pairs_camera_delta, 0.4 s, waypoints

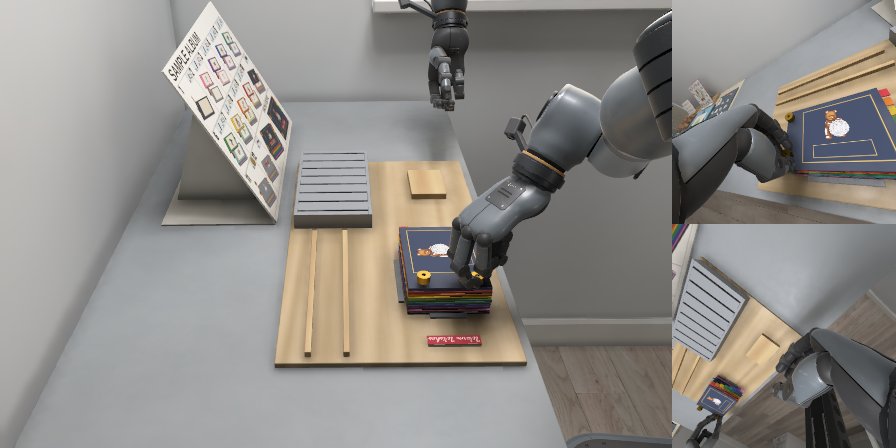R 195 -232 1188, -1 73 -68, 2 68 73, 15, tips 17 31 124, 25 63 125, 6 62 125, -13 40 66. L 185 61 867, 1 85 53, 88 -26 40, 9, tips 17 -34 123, 25 -60 124, 6 -59 124, -13 -40 64. Base. Camera 582, -1 -85 -53

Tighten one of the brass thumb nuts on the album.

R: position x=+0 y=+0 z=+0 grip=+1 thumb thumb_x=+0 thumb_y=+0 thumb_z=+0 index index_x=+0 index_y=+0 index_z=+0 middle middle_x=+0 middle_y=+0 middle_z=+0 ring ring_x=+0 ring_y=+0 ring_z=+0 | L: position x=-1 y=+1 z=+0 rotation rx=+0.3 ry=+29.4 rz=+18.2 grip=-9 thumb thumb_x=+2 thumb_y=-18 thumb_z=-6 index index_x=-1 index_y=+8 index_z=-3 middle middle_x=+0 middle_y=+9 middle_z=-4 ring ring_x=+0 ring_y=+0 ring_z=-4 | base forward=+0 left=+0 turn_left=+0.0
